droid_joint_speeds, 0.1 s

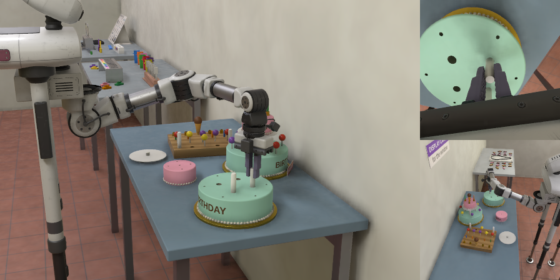R joints -1 107 93 77 73 90 70, 706 -371 127, -1 -1 -100, 56 -83 0, 15. Torso joints 555. Base. Camera 147 -1759 709, 28 91 -30, 96 -29 0

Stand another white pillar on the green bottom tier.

[0.00, 0.00, 0.00, 0.00, 0.00, 0.00, 0.00, 0.75, 0.000, 0.000, 0.000, 0.00]
